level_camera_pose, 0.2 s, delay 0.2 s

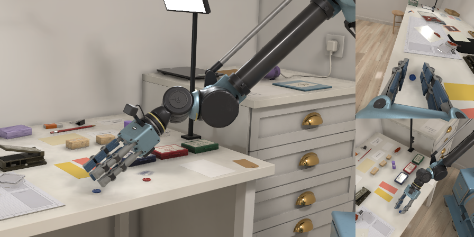R -171 441 1333, -71 57 -42, -51 0 86, 40. Camera 492, 1 22 97, 100 -3 0
R457610583429557458449500586040

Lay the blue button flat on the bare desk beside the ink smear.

R456615583429557458449500586040
